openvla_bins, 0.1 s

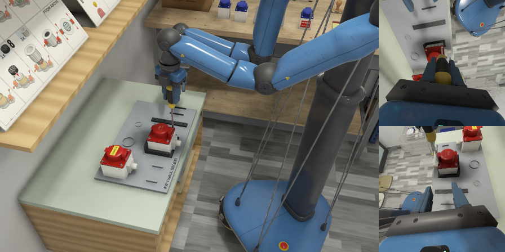R -52 -147 1393, -8 99 -10, -99 -7 8, 47. L -62 -100 1246, 0 72 69, 83 38 -40, 30. Base. Camera 1025, -1 -72 -69

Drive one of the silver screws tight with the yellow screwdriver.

128 128 128 128 128 128 129 129 128 128 128 158 157 0 128 128 128
